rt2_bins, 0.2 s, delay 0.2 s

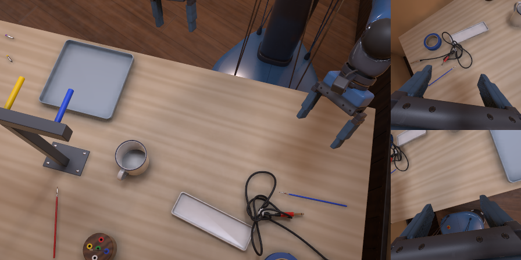R 382 -328 210, 43 23 -87, -8 -95 -29, 94. L 595 93 276, 59 -17 -79, -59 -76 -28, 94. Base. Camera 946 -93 1004, -33 -10 -94, -31 95 0

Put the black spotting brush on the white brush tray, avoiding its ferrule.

0 128 128 128 128 128 128 0 128 128 128 128 128 128 0 154 99 144
